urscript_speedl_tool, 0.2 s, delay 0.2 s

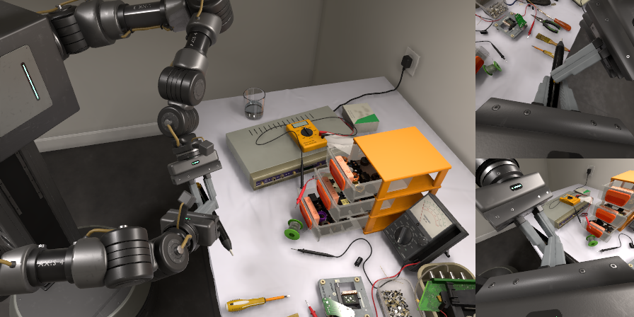R -69 687 550, 34 39 86, 94 -17 -30, 0. L -74 704 566, 31 75 -59, -89 0 -46, 21. Camera 1649, -1 70 72, 100 1 0

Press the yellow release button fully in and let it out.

speedl(in_tool([0.039, 0.008, -0.014, 0.00, 0.00, 0.00]), a=5) # right
rq_move(255) # right
speedl(in_tool([0.000, 0.000, 0.000, 0.00, 0.00, 0.00]), a=5) # left
rq_move(255) # left
